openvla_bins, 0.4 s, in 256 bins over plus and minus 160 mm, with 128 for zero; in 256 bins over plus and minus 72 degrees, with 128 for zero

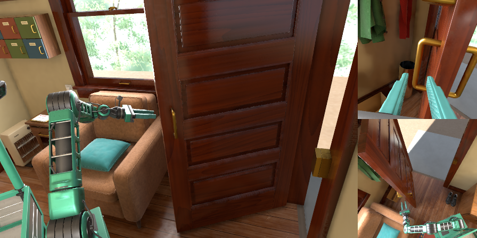R -150 -25 1434, 92 4 40, 34 44 -83, 38. Camera 1665, -9 -86 -50

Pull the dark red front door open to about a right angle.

129 153 73 126 115 123 98
